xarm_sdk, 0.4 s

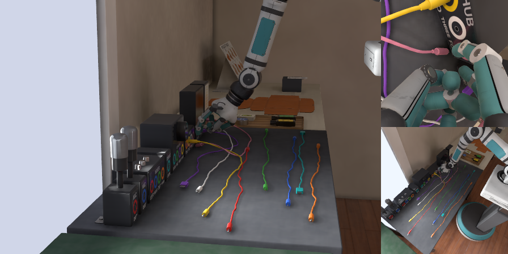R 690 -17 49, 60 -3 -80, 20 -96 18, 28, tips 0 17 125, 29 -9 151, 18 25 150, 15 -10 103, 22 8 80. Base. Camera 359 1984 519, 19 -96 -21, -98 -19 0
arm.set_servo_cartesian([689.9, -17.4, 49.3, 167.0, -34.7, 19.5])
arm.set_gripper_position(150)
arm.move_thumb(0.0, 16.7, 124.9)
arm.move_index(29.0, -8.9, 150.6)
arm.move_middle(17.8, 25.1, 150.3)
arm.move_ring(15.4, -10.0, 103.0)
arm.move_little(22.3, 8.3, 79.6)
base.move(0.0, 0.0, 0.0)

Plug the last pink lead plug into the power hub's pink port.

arm.set_servo_cartesian([662.0, -4.4, 58.6, 165.4, -38.2, 7.1])
arm.set_gripper_position(200)
arm.move_thumb(0.0, 33.3, 96.0)
arm.move_index(25.2, -8.0, 147.1)
arm.move_middle(14.8, 21.1, 147.2)
arm.move_ring(12.4, -16.9, 93.1)
arm.move_little(19.9, 6.4, 93.8)
base.move(-0.2, 0.1, 0.0)
